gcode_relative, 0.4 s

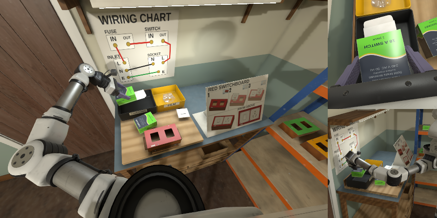R 794 157 175, 20 -62 -76, -96 -29 -2, 87. Base. Camera 249 -9 600, 67 -8 -74, -12 -99 0

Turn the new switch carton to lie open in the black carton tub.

G91 G1 X-0.1 Y0.2 Z12.4 A-0.6 B0.0 C-0.4 S80.6
